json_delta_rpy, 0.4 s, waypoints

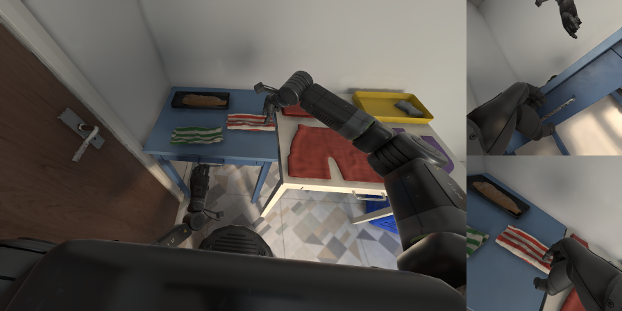R 590 -85 904, -8 15 -99, 99 8 -6, 25, tips 15 19 125, 15 74 126, 7 43 74, -10 40 66, -22 39 59. L 402 160 707, 85 1 -53, -53 0 -85, 44, tips 15 -17 125, 21 -76 125, 4 -76 125, -12 -77 122, -27 -79 109. Base. Head 5 55. Camera 81 6 1373, 54 5 -84, 9 -100 0

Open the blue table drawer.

{"right": {"position": {"x": -0.1, "y": 0.0, "z": 0.1}, "rotation": {"roll": 0.0, "pitch": 0.1, "yaw": 0.0}, "grip": 0.25, "thumb": {"thumb_x": 0.1, "thumb_y": -0.2, "thumb_z": 0.0}, "index": {"index_x": 0.0, "index_y": -0.4, "index_z": 0.0}, "middle": {"middle_x": 0.0, "middle_y": 0.0, "middle_z": 0.1}, "ring": {"ring_x": -0.1, "ring_y": 0.0, "ring_z": -0.1}, "little": {"little_x": 0.3, "little_y": -0.1, "little_z": 0.2}}, "left": {"position": {"x": 3.4, "y": -0.7, "z": -2.2}, "rotation": {"roll": -0.2, "pitch": -0.2, "yaw": 0.0}, "grip": 0.36, "thumb": {"thumb_x": 0.0, "thumb_y": -5.0, "thumb_z": 0.0}, "index": {"index_x": 0.0, "index_y": 4.0, "index_z": 0.0}, "middle": {"middle_x": 0.0, "middle_y": 5.0, "middle_z": 0.0}, "ring": {"ring_x": 0.0, "ring_y": 5.0, "ring_z": 0.0}, "little": {"little_x": 0.0, "little_y": 6.0, "little_z": 0.0}}, "base": {"forward": -0.1, "left": 0.0, "turn_left": 0.0}}
